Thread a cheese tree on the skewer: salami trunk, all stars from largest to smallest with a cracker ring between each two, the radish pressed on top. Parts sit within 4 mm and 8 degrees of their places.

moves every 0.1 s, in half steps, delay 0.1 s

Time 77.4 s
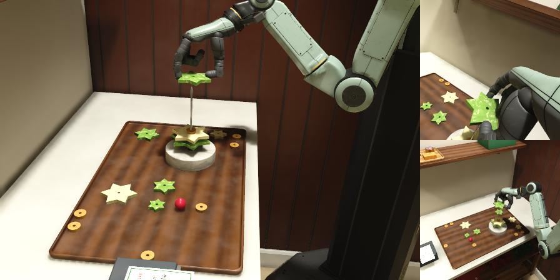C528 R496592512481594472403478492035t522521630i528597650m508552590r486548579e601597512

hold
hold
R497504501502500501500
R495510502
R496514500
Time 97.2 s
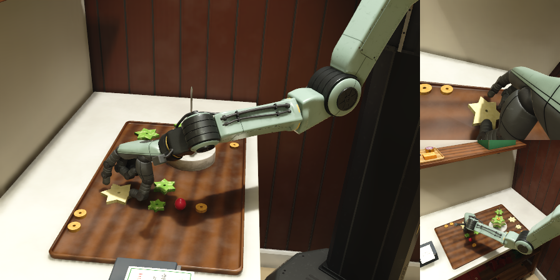C528 R456647463466594494423476559035t522523629i527603650m508552590r486548579e579589487

R498512504
R495522507
R496522505
R497518501
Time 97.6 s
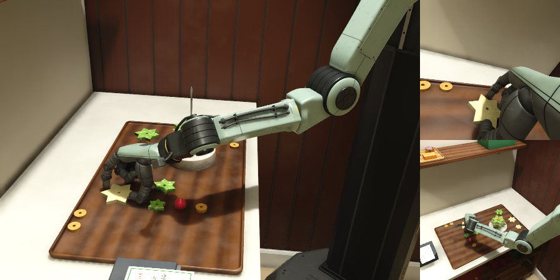C528 R455650464466594494423476559035t522523629i527603650m508552590r486548579e578589487

R500510500
hold
hold
Ri500491500
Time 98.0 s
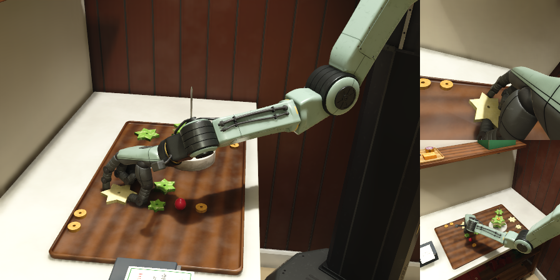C528 R455651464466594493423476559035t522523629i527603650m508552590r486548579e578589487

Ri501490500
Ri501490500
Ri501491500
hold
